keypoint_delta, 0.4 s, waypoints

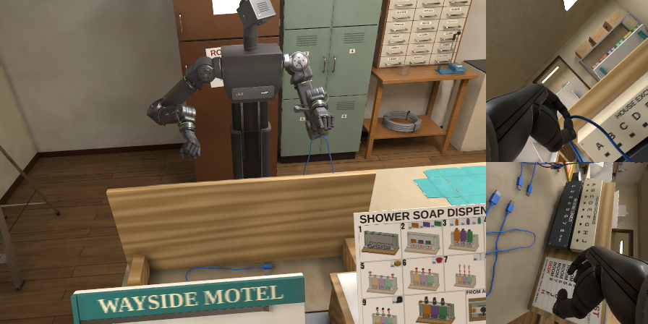R -254 772 1224, -43 68 -59, 81 0 -59, 16, tips 14 19 91, 14 59 91, 5 37 63, -8 34 56, -18 33 51. L 255 636 1129, 4 77 -63, -2 63 77, 0, tips 14 -33 91, 16 -44 92, 6 -38 53, -8 -36 47, -18 -35 43. Base. Camera 1019, -2 54 84, 100 4 0

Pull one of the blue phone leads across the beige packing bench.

R500500500497500503504500498t500500500i500500500m500500500r500500500l500500500 L501495499498500501500494494t504478484i505519484m500501500r500501500l500500500 B500500500
